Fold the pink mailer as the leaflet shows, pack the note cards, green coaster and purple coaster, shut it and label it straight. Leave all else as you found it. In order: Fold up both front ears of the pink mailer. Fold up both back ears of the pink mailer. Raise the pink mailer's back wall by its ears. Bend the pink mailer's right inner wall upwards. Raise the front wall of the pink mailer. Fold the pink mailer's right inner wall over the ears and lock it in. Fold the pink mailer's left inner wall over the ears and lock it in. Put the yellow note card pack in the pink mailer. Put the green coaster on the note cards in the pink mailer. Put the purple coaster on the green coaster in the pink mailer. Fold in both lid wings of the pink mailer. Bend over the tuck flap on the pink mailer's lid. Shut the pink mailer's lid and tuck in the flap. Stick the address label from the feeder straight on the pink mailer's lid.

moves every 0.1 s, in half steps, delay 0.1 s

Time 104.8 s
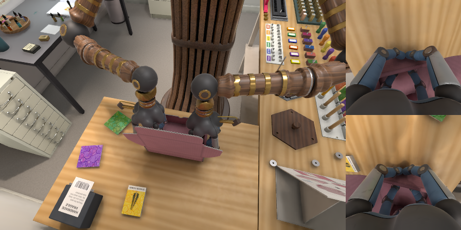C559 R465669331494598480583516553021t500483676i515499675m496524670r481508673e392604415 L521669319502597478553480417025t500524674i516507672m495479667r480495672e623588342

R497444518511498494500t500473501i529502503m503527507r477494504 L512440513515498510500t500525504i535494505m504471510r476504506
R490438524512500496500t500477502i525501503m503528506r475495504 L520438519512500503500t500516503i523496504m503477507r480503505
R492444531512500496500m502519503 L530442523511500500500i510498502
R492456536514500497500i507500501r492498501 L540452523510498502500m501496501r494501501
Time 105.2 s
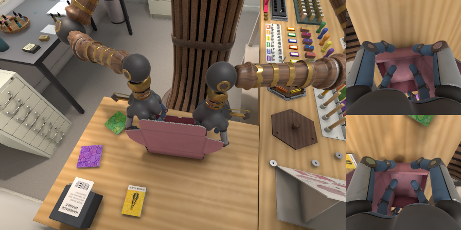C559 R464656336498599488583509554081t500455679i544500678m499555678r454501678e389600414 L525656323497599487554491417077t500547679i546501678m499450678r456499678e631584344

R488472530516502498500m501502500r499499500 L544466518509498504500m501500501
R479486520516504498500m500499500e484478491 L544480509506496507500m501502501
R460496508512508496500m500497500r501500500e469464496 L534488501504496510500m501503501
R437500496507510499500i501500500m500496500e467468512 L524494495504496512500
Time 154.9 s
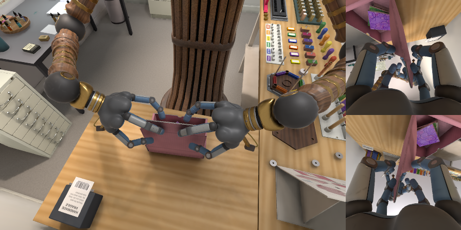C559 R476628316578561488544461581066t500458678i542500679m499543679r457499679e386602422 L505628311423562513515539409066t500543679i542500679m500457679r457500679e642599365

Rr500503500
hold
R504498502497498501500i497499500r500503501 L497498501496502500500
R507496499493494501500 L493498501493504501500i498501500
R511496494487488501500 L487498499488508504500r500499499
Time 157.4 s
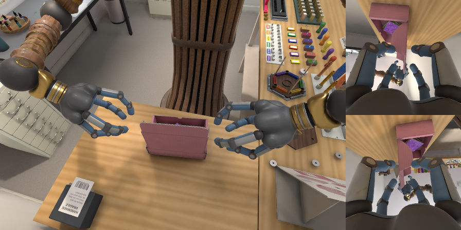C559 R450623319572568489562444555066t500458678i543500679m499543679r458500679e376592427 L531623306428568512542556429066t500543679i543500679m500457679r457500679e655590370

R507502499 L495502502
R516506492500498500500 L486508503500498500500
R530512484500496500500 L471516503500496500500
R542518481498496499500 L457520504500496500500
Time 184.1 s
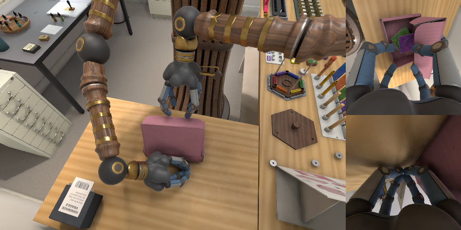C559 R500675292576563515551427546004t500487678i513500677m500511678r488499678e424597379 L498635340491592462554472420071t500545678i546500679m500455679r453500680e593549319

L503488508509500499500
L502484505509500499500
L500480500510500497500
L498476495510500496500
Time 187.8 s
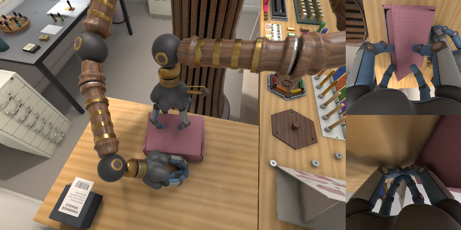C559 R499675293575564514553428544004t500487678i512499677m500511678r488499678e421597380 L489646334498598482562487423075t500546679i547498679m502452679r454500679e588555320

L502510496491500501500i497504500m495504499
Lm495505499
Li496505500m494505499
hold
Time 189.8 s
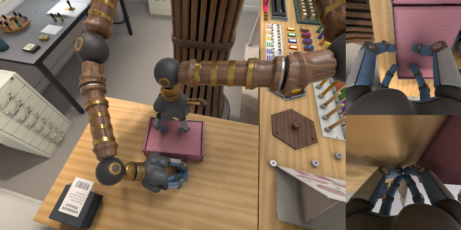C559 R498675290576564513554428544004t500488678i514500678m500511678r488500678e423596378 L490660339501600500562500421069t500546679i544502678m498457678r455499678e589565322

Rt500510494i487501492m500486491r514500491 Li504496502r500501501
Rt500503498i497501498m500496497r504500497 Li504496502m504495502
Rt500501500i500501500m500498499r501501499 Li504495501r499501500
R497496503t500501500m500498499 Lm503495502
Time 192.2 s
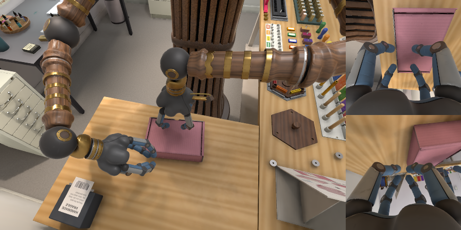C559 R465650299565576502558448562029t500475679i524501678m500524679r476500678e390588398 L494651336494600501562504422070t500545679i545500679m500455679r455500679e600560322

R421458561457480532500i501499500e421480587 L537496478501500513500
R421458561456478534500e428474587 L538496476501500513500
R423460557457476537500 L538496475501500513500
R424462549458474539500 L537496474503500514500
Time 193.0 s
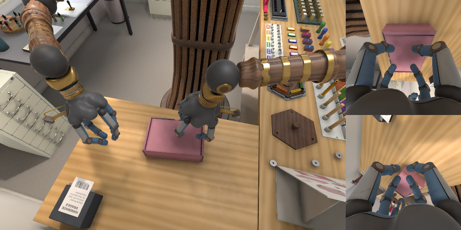C559 R430638312521591463528530591030t500475679i525500678m500524679r475500679e366576430 L509649326474597504559519422070t500545679i545500679m500455679r455500679e629563333

R444514441465454559500 L538498475501500513500e553502530
R447522433468454563500 L538498476501500513500e552502532
R452528433469456565500 L538496475501500513500e548506535
R455534441468462563500e507486468 L536496476501500513500e544508535
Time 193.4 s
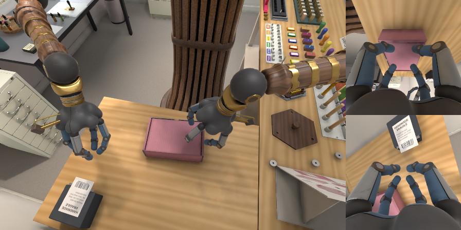C559 R417642298496583445476553582030t500475679i525500678m500524679r475500679e365569424 L517649320465593505557525422070t500545679i545500679m500455679r455500679e641563341

R465544458467474554500e507500477 L534496479501500513500e538508533
R476552475465482544500e516538498 L531496482502500512500
R487556490465488533500 L526496483500500511500
R495556502467494523500 L523496486501500509500
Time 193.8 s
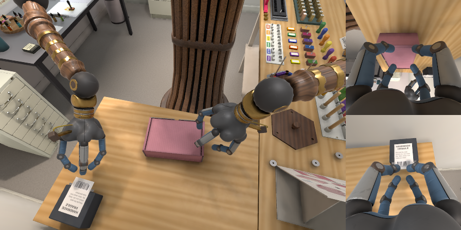C559 R411652290481563425445557562030t500475679i525500678m500524679r475500679e367575425 L523648315456590506554531422070t500545679i545500679m500455679r455500679e650565348

R500546506473500513500 L517498490501500507500
R505534509480502507500 L511500494
R502518505 L505500498
hold
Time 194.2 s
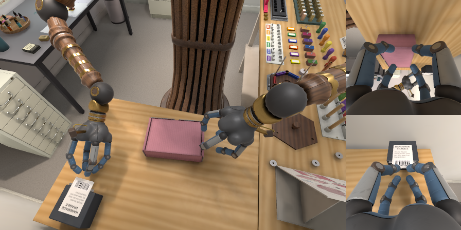C559 R411659291477550417441561553030t500475679i525500678m500524679r475500679e373589432 L525648313453588506553533422070t500545679i545500679m500455679r455500679e652566350

R499500502
hold
hold
hold
R501500498
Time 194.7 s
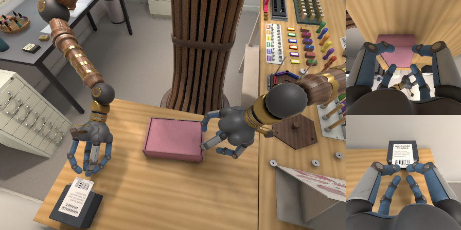C559 R411659291477550417441561553030t500475679i525500678m500524679r475500679e373590432 L525648313454588506553533422070t500545679i545500679m500455679r455500679e652566350

R499502493498498499500
R497506486
R495508481
R496506479
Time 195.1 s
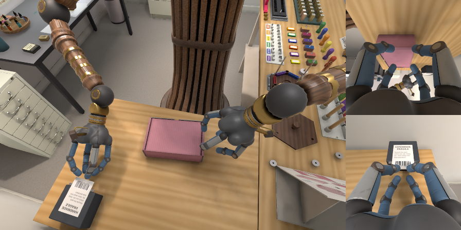C559 R410661288478550416441562552030t500475679i525500678m500524679r475500679e374590430 L525648313454588506553533422070t500545679i545500679m500455679r455500679e652566350

R495502476
R495500476
R494498478
R495498485
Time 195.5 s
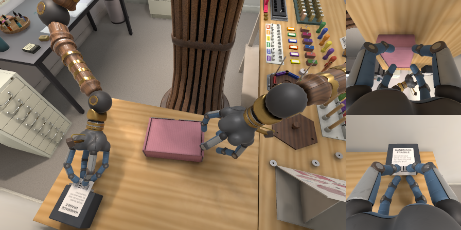C559 R409661282478550416441562552030t500475679i525500678m500524679r475500679e375589426 L525648313454588506553533422070t500545679i545500679m500455679r455500679e652566350

R497498490
R500498496
Re503504497
hold
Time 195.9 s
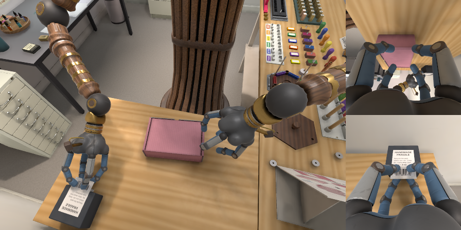C559 R408661280478550416441562552030t500475679i525500678m500524679r475500679e375589425 L526648313454588506553533422070t500545679i545500679m500455679r455500679e652566350

hold
Rt500503500i498500500m500497500r502500500
Rt500505500i496500500m500495500r505500500
Rt500505500m500495500
Rt500505500i496500500m500494500r505500500
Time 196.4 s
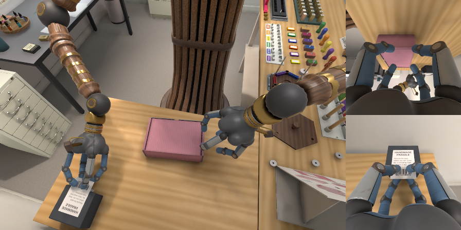C559 R408661281478550416441562552023t500479679i523500679m500521679r478500679e375590425 L526648313454588506553533422070t500545679i545500679m500455679r455500679e652566350

Rt500505500i496500500m500494500r505500500
Rt500505500i496500500m500494500r505500500
Rt500506500i495500501m500494500r505500500
Rt500506500i495500501m500494500r505500500
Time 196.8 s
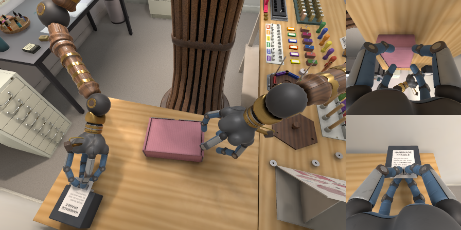C559 R408661281478550416441562552010t500485679i518500679m500515680r484500679e375590425 L526648313454588506553533422070t500545679i545500679m500455679r455500679e652566350

Rt500502500i494500500m500493500r506500500
Rt500500499i493500499m500492499r506500500
Ri495500499m500496498r501500499
Rt500507497i494500497m500492495r506500496
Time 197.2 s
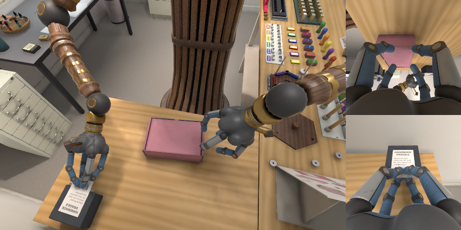C559 R408661281478550416441562552007t500486680i514499680m500512682r488500681e375590425 L525648313454588506553533422070t500545679i545500679m500455679r455500679e652566350

Rt500510496i492501494m500489493r509500494
hold
Ri492501495
Rt500507497
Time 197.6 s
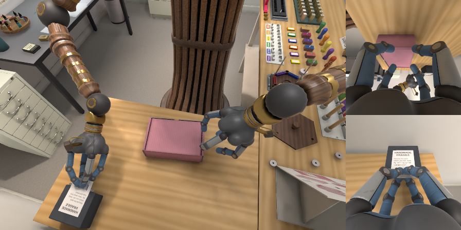C559 R408661281478549416441562552003t500488680i513500679m500511680r488501679e375590425 L526648313454588506553533422070t500545679i545500679m500455679r455500679e652566350

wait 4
R501498503
R502494501
R501486498
R500476496
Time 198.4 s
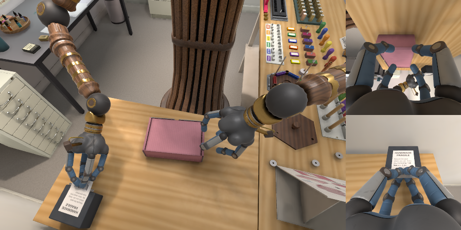C559 R408660280478550416441562552003t500489680i512500679m500512680r488501679e375589425 L525648313454588506553533422070t500545679i545500679m500455679r455500679e652566350

R497464490
R495458485t500504497i495500497m499492495r505499497
R493450480t500505497i494500497m499491495r506499497
R496444479t500504497m499492496r505499497e490464477
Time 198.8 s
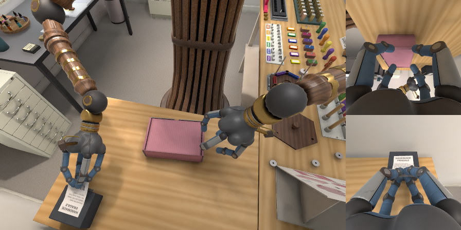C559 R408653278478550416441562552003t500489679i512500679m500511680r489500679e372583421 L526648313454588506553533422070t500545679i545500679m500455679r455500679e652566350

R508442486500498500500t500504498e491468479
R522448500e493474486
R541462521499498502500e498490495
R560476539500496500500e501504503
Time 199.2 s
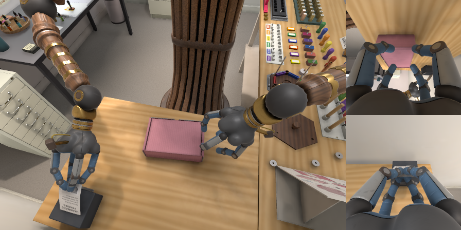C559 R411641276479550416440562552003t500488680i512500679m500511680r488500679e370577419 L525648313454588506553533422070t500545679i545500679m500455679r455500679e652566350

R577490555500496500500e505518509
R585498563500496500500t500506497i493501496r507499497e511528509
R590502565500496500500i492501496m499491495r507499496
R590500565500496500500i492501495r508499496
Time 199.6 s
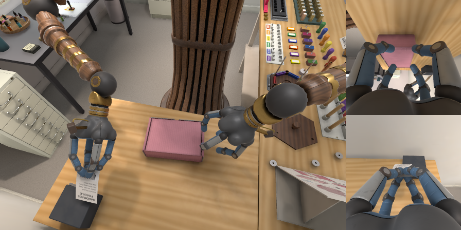C559 R427640287481550415439561550003t500489679i512500679m500511680r488500679e372582422 L526648313454588506553533422070t500545679i545500679m500455679r455500679e652566350

R590502565500496500500
R590502565500496500500e524538499
R590502565500496500500e527540498
R589500567500496500500e529538492
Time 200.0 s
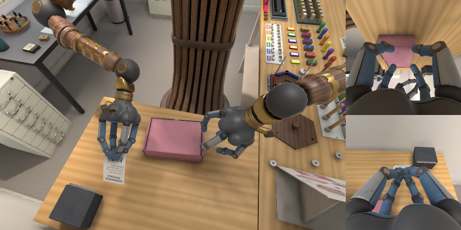C559 R447640301484550415437561548003t500489679i512500678m500511680r489500679e376589423 L526648313454588506553533422070t500545679i545500679m500455679r455500679e652566350

R590500565500496500500e532538489
R590502565500496500500e536540486
R588502566500496500500e538540485
R586502565500496500500e543542485
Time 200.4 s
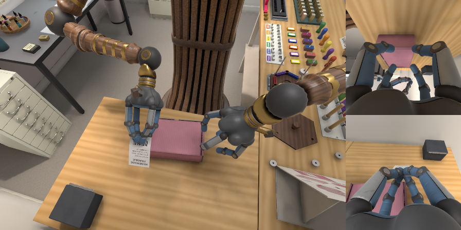C559 R467640315487550414436561546003t500489679i512500678m500511680r489500679e384598420 L526648313454588506553533422070t500545679i545500679m500455679r455500679e652566350

R581506561500496500500e545540486
R572514555500496500500e544538488
R554526543t500505497i492502496m499492496r506499496e535532495
R534536533t500504498i494502497m500493497r505499497e525524502
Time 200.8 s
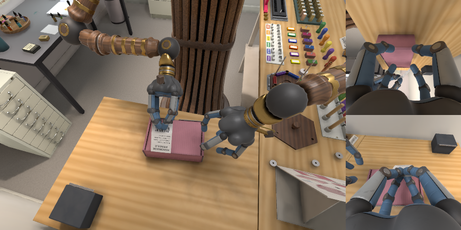C559 R484643328490550414434561544003t500489679i512500678m500511680r489500679e392606418 L526648313454588506553533422070t500545679i545500679m500455679r455500679e652566350

R517544526e512514507
R506546522e505510509
R501538518500498500500e501506509
R501530513
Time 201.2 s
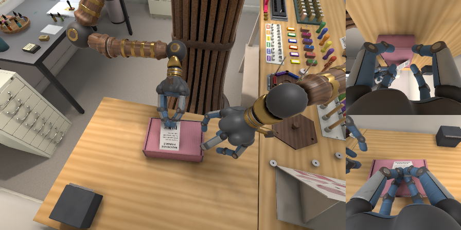C559 R488652333489550414434561544003t500488680i512500679m500511680r488500679e395609420 L526648313454588506553533422070t500545679i545500679m500455679r455500679e652566350

R500520511500500500500
R499510508
R498504504
hold
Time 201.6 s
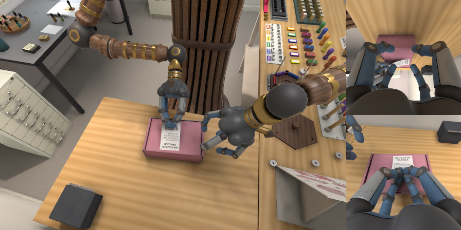C559 R488656335490550414434561543003t500488680i512500679m500511680r488500679e395609421 L526648313454588506553533422070t500545679i545500679m500455679r455500679e652566350

hold
hold
L483498504502500496500t500494500i494500500m500506500r505500500
L462498504505502489500t500489500i488500500m500511500r511500500
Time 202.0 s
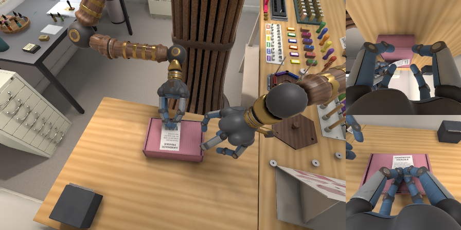C559 R488656334490550414434561543003t500488680i512500679m500511680r488500679e395609421 L525648313454589506553533422069t500544679i545500679m500455679r455500679e651566349

R497498503500502500500 L432498503507502477500t500488500i487500500m500512500r512500500e408514434
R497500503 L410500504508504469500t500488500i487500500m500513500r512500500e368546431
R498500504500502500500 L402502508510504465500t500495500i494500500m500511500r511500500e351554437
R498500506498504499500 L405500506511502468500t500495500i493500500m500506500r505500500e344552449
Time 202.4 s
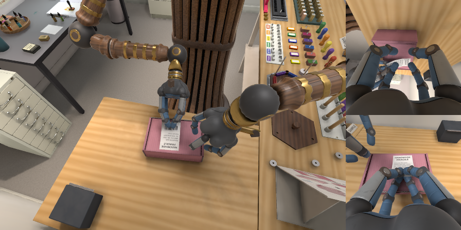C559 R488656335489550414434561544003t500488680i512500679m500511680r488500679e396610421 L511648314470595513557528423040t500529679i530500680m500470679r469500679e626572335

L408500508511502468500t500499500i497500499m500502499e344528454
R500500504500502500500 L412500509508504469500t500491496i486500494m500512494r511500494
R500500504 L419500508508504471500t500499499i498500499m500502499r502500499
R500500504500502500500 L438500505506502479500t500493497i489500495m500511495r511500495
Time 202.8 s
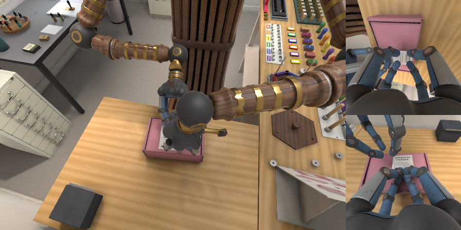C559 R487657335487550414435561545003t500488680i512500679m500511680r488500679e397611421 L492649315494598521561521423024t500523677i521500677m500479676r478500676e593573326

L460498503503502486500t500487493i482500489m500518489r518500490
L484496502t500483491i476500485m500524485r524500486
Lt500508504i512500506m500488506r489500506
Lt500512507
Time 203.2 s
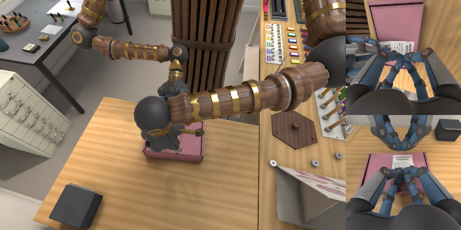C559 R487657335486550414436562546003t500488680i512500679m500511680r488500679e397611421 L485649315503597524562517423004t500513672i510501671m500490671r490501671e584571324

Lm500487507r487499507
Lt500503502
Li502500501
hold
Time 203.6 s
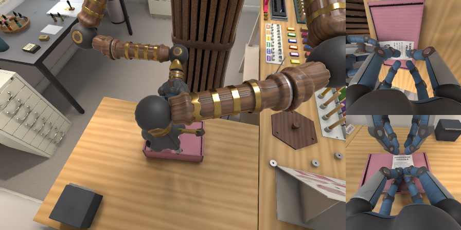C559 R487657335486550414436561546003t500488680i512500679m500511680r488500679e397611421 L485649315503597524562517423029t500525679i524500678m500476678r476500679e584571324

hold
R502500501 L501506503
L501514503
L500522504
